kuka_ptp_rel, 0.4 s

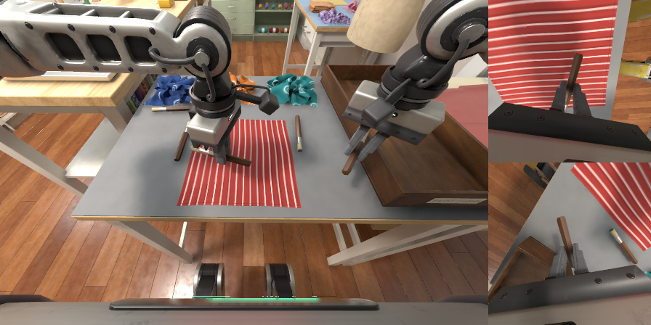R joints 106 62 -96 127 -79 92 -78, 343 -225 83, 0 0 -100, 61 79 0, 14. L joints 99 26 -93 114 -82 87 -21, 355 45 58, 0 -1 -100, -95 32 0, 14. Torso joints 282. Base. Head 0 53. Camera 114 0 347, 61 0 -80, 0 -100 0

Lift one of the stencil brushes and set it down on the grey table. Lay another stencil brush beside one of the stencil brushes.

R: PTP_REL {A1 0.28, A2 0.14, A3 0.21, A4 -0.10, A5 0.31, A6 0.35, A7 1.94}
R: GRIP(6.9)
L: PTP_REL {A1 -0.70, A2 -5.27, A3 -0.84, A4 -3.79, A5 -0.76, A6 -1.00, A7 12.00}
L: GRIP(6.9)
